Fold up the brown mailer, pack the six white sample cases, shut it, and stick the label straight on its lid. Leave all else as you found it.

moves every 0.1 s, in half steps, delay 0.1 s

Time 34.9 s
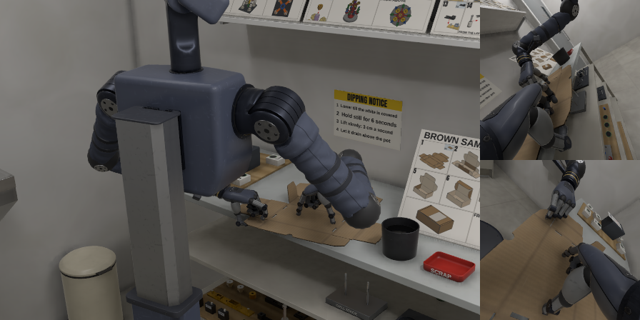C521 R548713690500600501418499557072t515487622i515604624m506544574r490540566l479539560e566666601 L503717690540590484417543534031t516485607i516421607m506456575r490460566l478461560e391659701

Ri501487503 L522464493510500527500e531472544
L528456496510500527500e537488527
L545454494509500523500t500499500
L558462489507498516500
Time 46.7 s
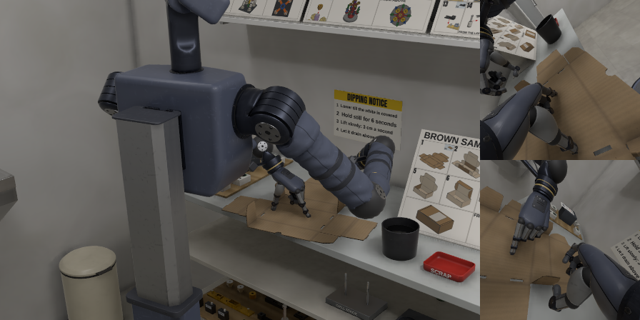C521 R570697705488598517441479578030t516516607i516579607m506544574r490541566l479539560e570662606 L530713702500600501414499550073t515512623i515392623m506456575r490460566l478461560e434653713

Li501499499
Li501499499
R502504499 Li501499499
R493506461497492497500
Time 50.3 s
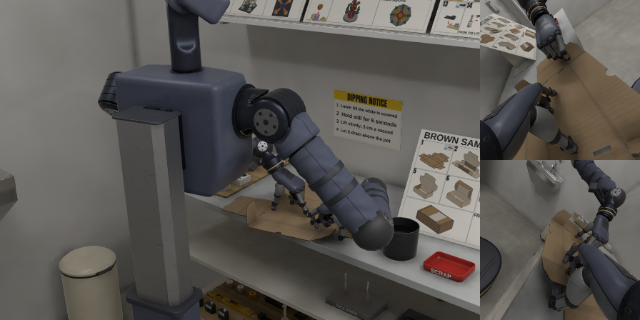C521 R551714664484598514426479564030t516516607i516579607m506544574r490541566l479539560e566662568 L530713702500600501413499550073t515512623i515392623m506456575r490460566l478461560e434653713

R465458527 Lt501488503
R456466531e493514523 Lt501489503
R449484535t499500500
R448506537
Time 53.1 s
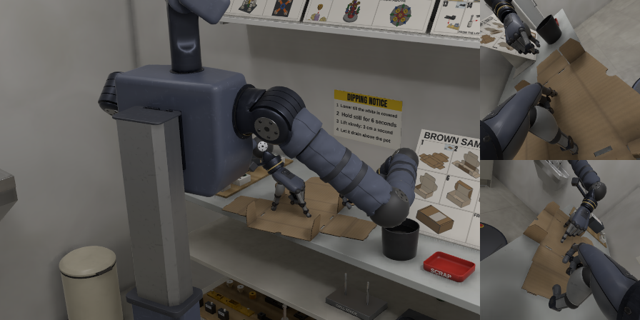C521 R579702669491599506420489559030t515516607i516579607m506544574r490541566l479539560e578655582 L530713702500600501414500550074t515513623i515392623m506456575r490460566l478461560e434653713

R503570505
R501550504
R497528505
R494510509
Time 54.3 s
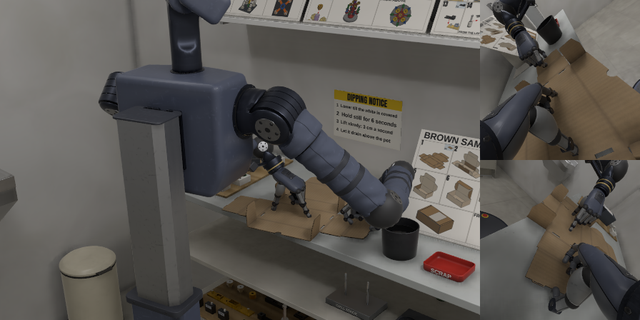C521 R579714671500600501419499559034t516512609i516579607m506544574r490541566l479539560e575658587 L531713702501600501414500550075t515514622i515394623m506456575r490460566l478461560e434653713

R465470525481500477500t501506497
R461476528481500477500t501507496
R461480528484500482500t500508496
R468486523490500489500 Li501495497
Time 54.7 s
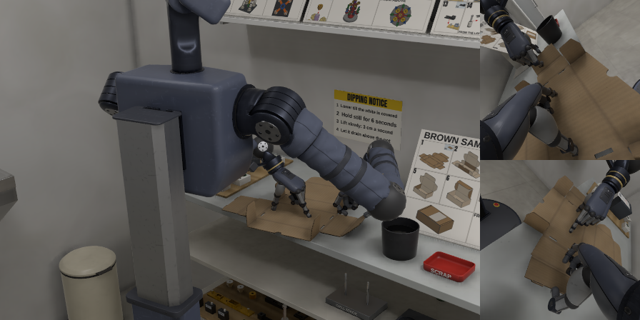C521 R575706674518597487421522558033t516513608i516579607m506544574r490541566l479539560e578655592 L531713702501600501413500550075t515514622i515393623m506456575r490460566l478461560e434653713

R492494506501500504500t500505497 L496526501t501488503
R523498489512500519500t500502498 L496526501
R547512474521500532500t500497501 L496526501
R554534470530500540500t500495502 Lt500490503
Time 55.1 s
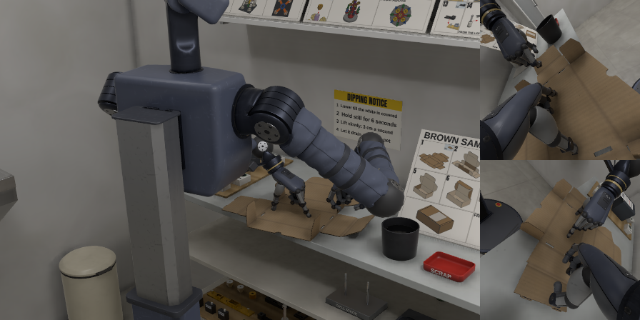C521 R573703675517598487421521557025t516521605i516579607m506544574r490541566l479539560e578655592 L531713702500600501413499550074t515513622i515392623m506456575r490460566l478461560e434653713

R549550476532500540500
R537558484528500537500
R508544500519500525500 Li501497498
R482518514 Li501497498
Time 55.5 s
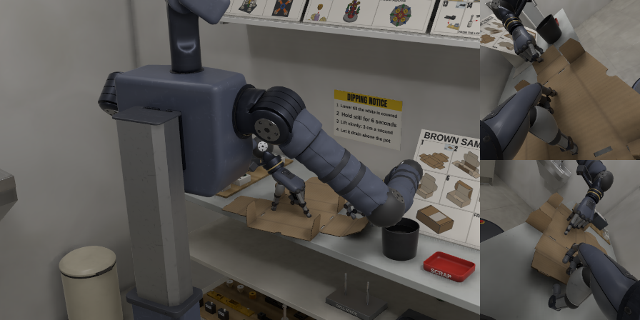C521 R581712670487599509420484558030t516516607i516579607m506544574r490541566l479539560e576658586 L530713702500600501413499550074t515513623i515392623m506456575r490460566l478461560e434653713

R472500522 Lt500491502i500497498
R472490522 Li500498498
R475474521
R475458519
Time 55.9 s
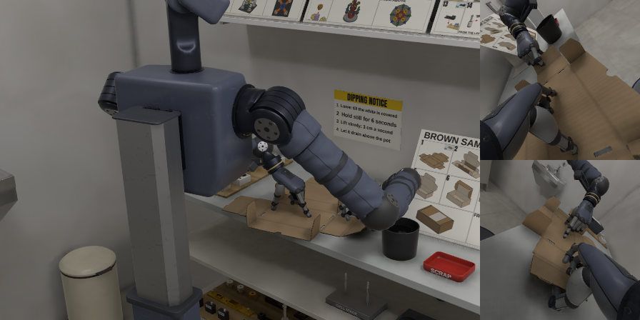C521 R576713673483598512421479557030t516516607i516579607m506544574r490541566l479539560e573660587 L531713702500600501413499550074t515513622i515392623m506456575r490460566l478461560e434653713

R473444520t499499500
R468438523500500502500
R462442530 Lt500491502
R455450535
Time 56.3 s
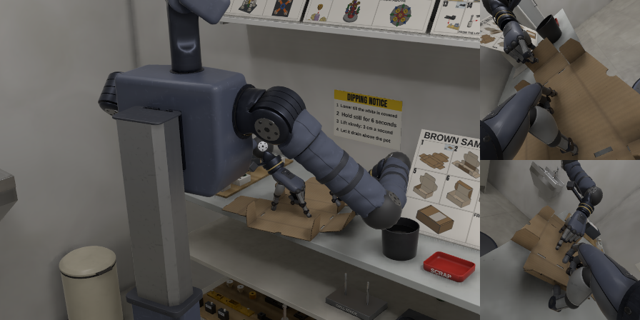C521 R569701677483598512421479557031t516515607i516579607m506544574r490541566l479539560e575659587 L531713702500600501413500550075t515514622i515392623m506456575r490460566l478461560e434653713

R448460537 Lt500492502
R448470537 Li501498499
R489496512t500501500
R542522479
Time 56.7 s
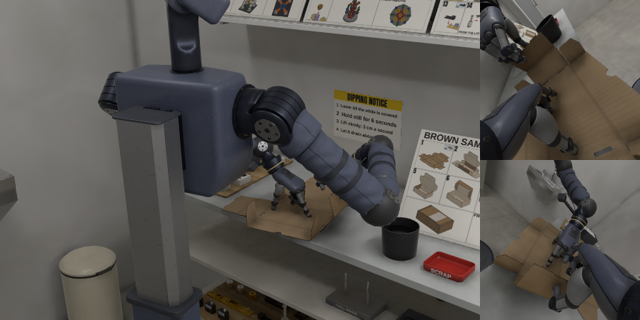C521 R558692684483598512421479557031t515515607i516579607m506544574r490541566l479539560e574659591 L531713702500600501413499550074t515513622i515392623m506456575r490460566l478461560e434653713

R564540464
R557542468t501500500 Lt500493501
R549520475t501500500
R546486478 Lt500493501
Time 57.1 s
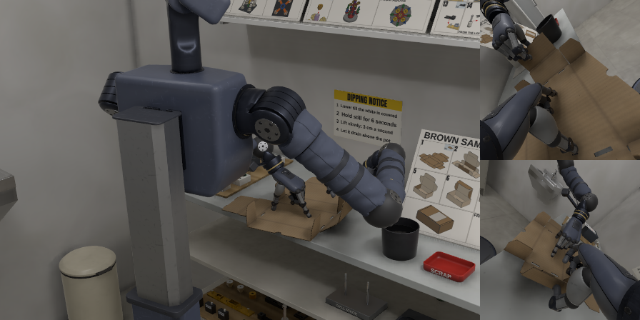C521 R568698678483598512421479557030t515516607i516579607m506544574r490541566l479539560e575658587 L531713702500600501413499550075t515513622i515392623m506456575r490460566l478461560e434653713

R527450488 Lt499494501i500499499
R501424504 Lt499495501
R492442508 Li500500499
R496480507
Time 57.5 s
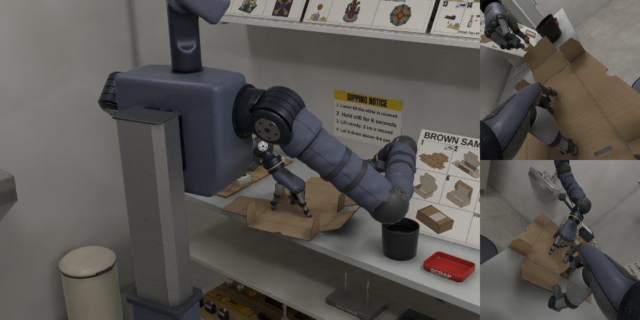C521 R573688675483598512421479557030t516516607i516579607m506544574r490541566l479539560e579654585 L531713702500600501413499550075t515514622i515392623m506456575r490460566l478461560e434653713

R501500504
hold
hold
hold
hold
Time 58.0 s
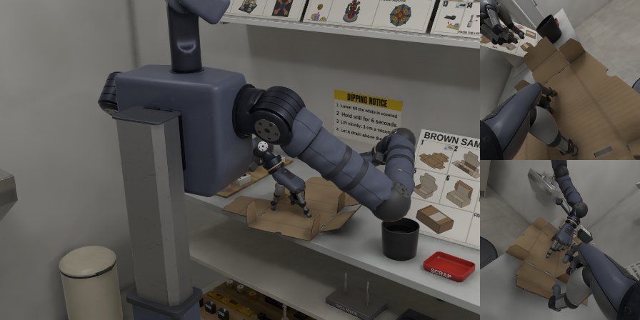C521 R572685676483598512421479557030t516516607i516579607m506544574r490541566l479539560e579653585 L531713702500600501413500550075t515514622i515392623m506456575r490460566l478461560e434653713

hold
hold
hold
hold
hold
hold
hold
Li501500499
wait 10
Li500499499
hold
hold
hold
hold
Li501499499
hold
hold
Rt500499502i499502504
Rt501493511i498509513
Rt501484516i499519516
Rt497477512i501519511
Rt501481505i502514503
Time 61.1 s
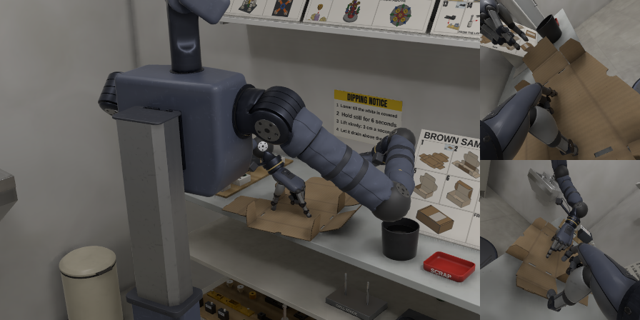C521 R572685676483598512421479557050t517504621i514595623m506544574r490541566l479539560e579653585 L531713702500600501413500550075t515514622i515392623m506456575r490460566l478461560e434653713

Rt499488500i501507500
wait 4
Lt499494501
Rt500502501i500495502
R484502496499500496500t500510502i500485502 L496516501
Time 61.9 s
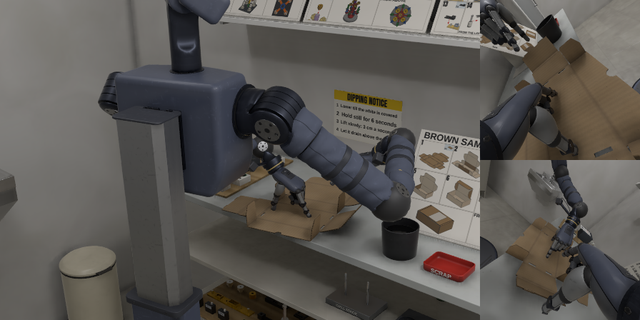C521 R572685676483598512421479557072t515488623i515606624m506544574r490541566l479539560e579653585 L531713702500600501413500550075t515514622i515392623m506456575r490460566l478461560e434653713

R462504487498498491500t500512501i500485501 L496502501
R447506479498496489500t500513501i500489500 L496490499
R442504476499494487500i500490499 L499478496500500500500t499496501
R437506473497494487500i500488500 L507476489501500502500t500501501i500498499
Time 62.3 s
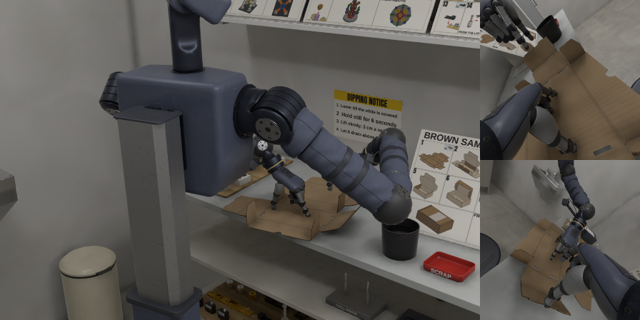C521 R565686673488599511419484556052t515499626i515589625m506544574r490541566l479539560e578654581 L530712702500600500414499550069t514509623i516394623m506456575r490460566l478461560e433653713

R433510472497494487500t500503498i500488500 L512484482503498505500t501503500i500499499
R435516472499494487500t500508499i500488500 L516496475503498505500t501503500i499499500
R438522475499496487500t500510500i500495500 L519504472504498507500
R455532481498498491500t500511500i500495500 L513514478t500501500
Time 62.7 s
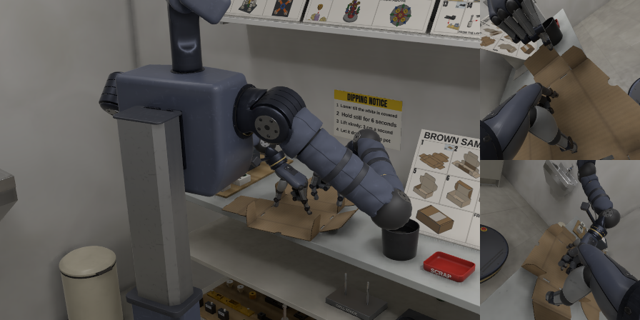C521 R551688667498600509415494553037t516507624i515575625m506544574r490541566l479539560e577654575 L532709699497600502413496549070t515511623i516397624m506456575r490460566l478461560e436651714

R476540490499498496500t499511500 L507520489501498502500
R490540498t500510500 L501524496
R496538499t500505499i500492498m500500499r500500499l500500499 L500522498
R500534500t500500499i499499500m500500499r500499500 L498528500
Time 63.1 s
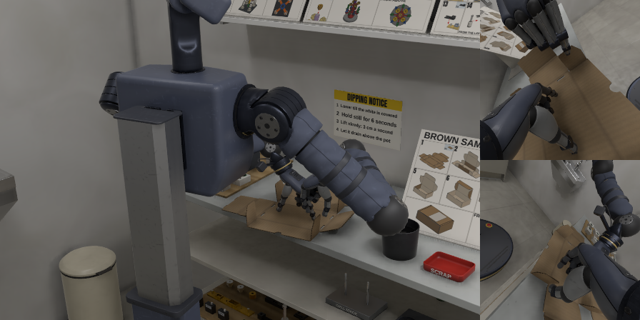C521 R545696664503600508414498552021t515520625i516570625m506544574r490541566l479539560e574656573 L534712696494600504413493548072t515512623i515395624m506456575r490460566l478461560e439652712

R502530500t500505499i500495499 L500534500
R506520501t501520495i502484495m500500498r500500498l501500498 L500534500i501499500
R508510502t500502501i500502501m500500501r500501500l501500500
Ri499508502r500500501
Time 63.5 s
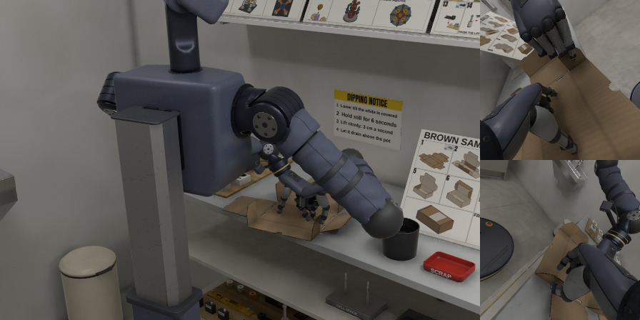C521 R544702663503600509414498552009t515529623i516561624m506544573r490540566l478539559e573658572 L535713696498600502412498548073t515512623i514393623m506456575r490460566l478461560e438654711

Rr500500501 Li501502501
hold
hold
hold
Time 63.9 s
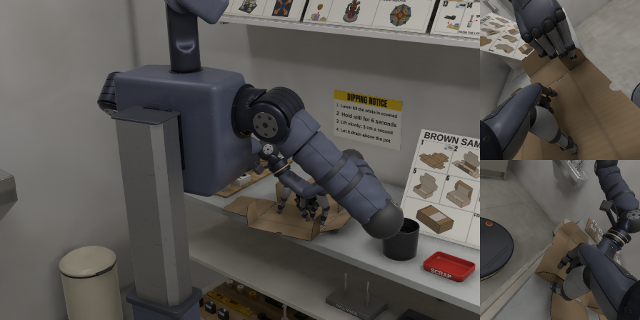C521 R544702663503600509414498552016t515525625i515569625m506544574r490540566l479539559e573658572 L535713696499600502412498548073t515513623i515393623m506456575r490460566l478461560e438654711

R508500502 Li502502501
hold
hold
Rt500504500i500498500
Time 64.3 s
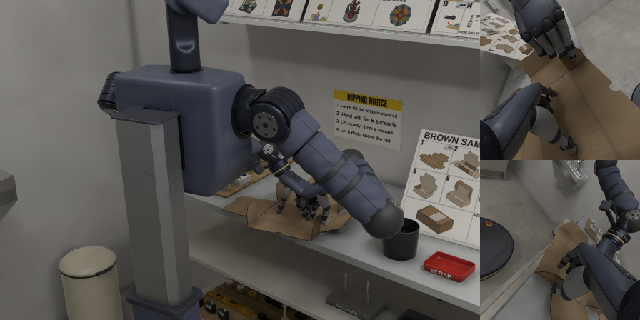C521 R545702663503600509414498552017t515524625i515569626m506544574r490540566l479539559e573657572 L535713696499600502412498548073t515513623i515394623m506456575r490460566l478461560e438654711

Rt500507500i500495500
Ri500495500 Li502502501
Rt500506500i500494500
Rt500505500i501494500
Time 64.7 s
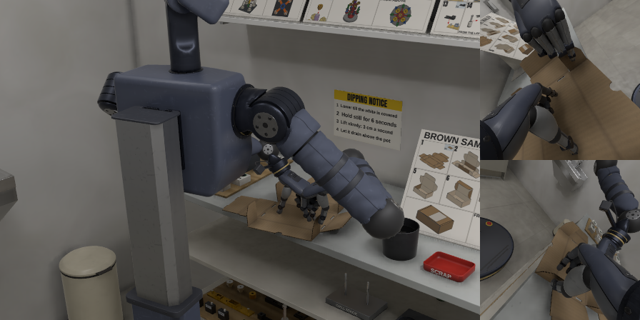C521 R545701663503600509414498552008t515531625i515565626m506544574r490540566l479539559e573657572 L535713696499600502412498548073t515513623i515394624m506456575r490460566l478461560e438654711

Rt500505500i501494500 Li502503501
Rt500505500i501494500 Lt500498500
Rt499505500i500494500
Rt499505500i500494500 Lt500498501
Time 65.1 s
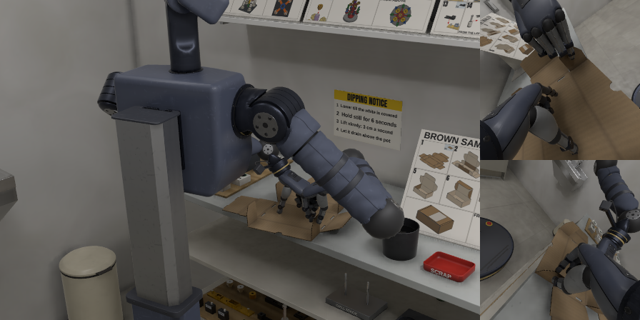C521 R545701663503600509414498552000t515536625i516557626m506544574r490540566l479539559e573657572 L535713696499600502412499548073t515512623i515394623m506456575r490460566l478461560e438654711

Rt500506499i501494499
Rt501509497i502491497m500500499
R511498513498500501500t503525489i505475488m500500497r500500497l500500498
R522492530t506539478i508463476 Lt500499500i501504501
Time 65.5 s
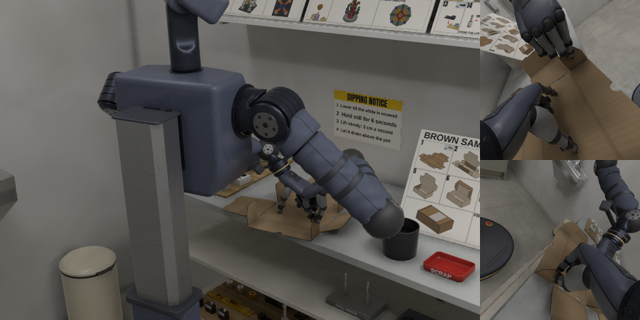C521 R545702664503600508414498552000t515540625i517553626m506544574r490540566l479539559e573657572 L535713696499600502412499548072t515512623i515394623m506456575r490460566l478461560e438654711

R529490542497500503500t506542473i509459471m500500497r500500497l501500497
R533494545495500503500m500500497r500500497
R532502547m500500497r500500497l501501498 Lt501500500i503506502
R532508549498500501500t506541474i509459471m500500497r500500497l500500498 Li504508503
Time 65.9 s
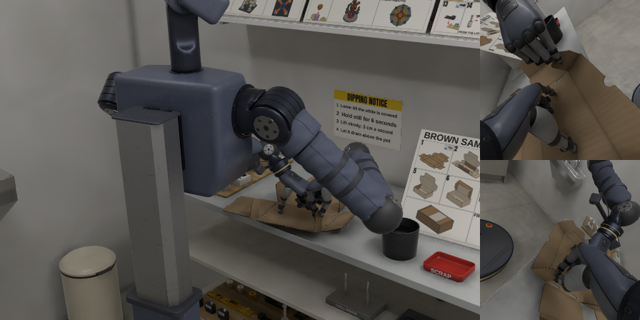C521 R549700671501600505414498551000t516542624i517553625m506544570r490540562l479539556e574659580 L535713696499600502412498548072t515511623i513392622m506456575r490460566l478461560e438654711

R531520544498500501500m500500497r500500497l500500498 Li505510504
R527530541498500501500 Li506513505
R523540532496500501500t506539475i509458470m500500497r500501497l500501498 Lt501501499i506515505
R521546525498502501500 Li506516505
